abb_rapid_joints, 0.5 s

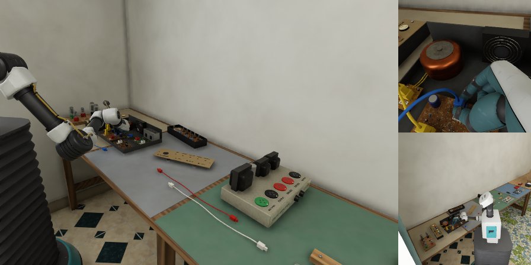R joints -3 36 107 27 -48 70, 498 -364 42, 40 52 -76, 74 -67 -7, 0, tips 18 38 123, 16 58 125, 7 45 63, -10 43 56, -22 42 51. Torso joints 322. Base. Camera -736 -828 522, 94 -2 -35, 0 -100 5
MoveAbsJ [-3.2,35.9,106.9,26.5,-48.3,70.4], vmax, fine, tool0;
g_MoveTo 0.0;
Set_thumb [17.9,37.6,123.5];
Set_index [16.2,58.2,124.9];
Set_middle [6.6,44.7,62.7];
Set_ring [-10.1,43.3,56.0];
Set_little [-22.3,41.6,51.3];
Set_torso [322.3];
Set_base [0.0,0.0,0.0];

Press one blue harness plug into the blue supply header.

MoveAbsJ [-3.7,37.5,108.6,27.3,-50.3,72.1], vmax, fine, tool0;
g_MoveTo 19.8;
Set_thumb [16.1,23.2,123.6];
Set_index [15.3,71.7,125.1];
Set_middle [6.6,44.2,67.3];
Set_ring [-10.1,42.7,59.6];
Set_little [-21.8,40.5,55.4];
Set_base [0.1,-0.2,0.0];
